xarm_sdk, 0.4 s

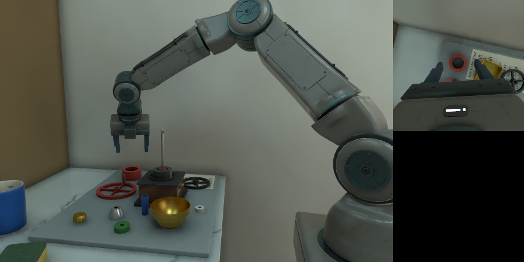R 659 -249 117, 21 -46 -86, -91 -41 0, 77. Camera 257 504 316, 24 -96 -17, -97 -25 1
arm.set_servo_cartesian([658.8, -249.4, 117.1, 179.9, -30.2, -65.6])
arm.set_gripper_position(597)

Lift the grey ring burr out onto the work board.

arm.set_servo_cartesian([601.1, -203.3, 207.1, 179.8, -30.2, -65.6])
arm.set_gripper_position(527)
